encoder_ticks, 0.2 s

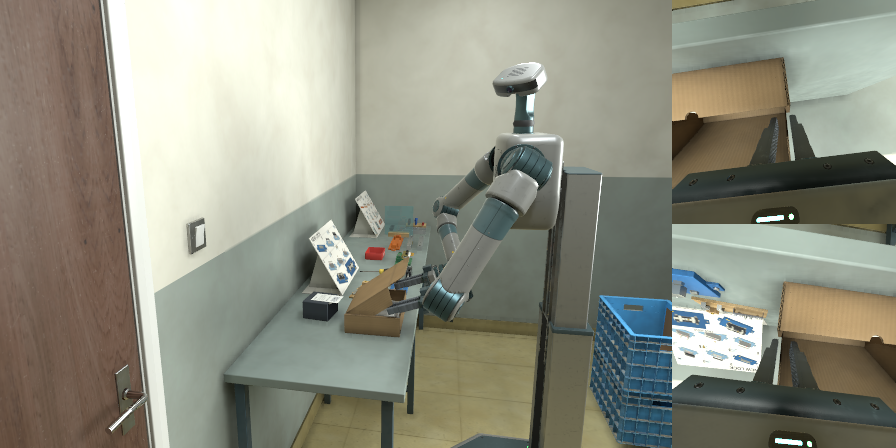R joints 43 44 -123 115 -46 -92 123, 473 -244 102, 94 0 -34, 0 100 2, 22. L joints 32 19 -107 106 -43 -99 105, 471 26 103, 94 0 -33, -1 100 -1, 22. Torso joints 939. Base. Camera 299 1650 775, 22 -95 -21, -97 -22 -1
2542,2546,649,3360,1525,1005,3453,22,2415,2262,831,3257,1564,924,3239,22,939,0,0,2048

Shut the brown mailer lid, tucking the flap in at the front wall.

2507,2575,662,3430,1498,979,3407,22,2383,2269,839,3327,1541,883,3190,22,939,0,0,2048
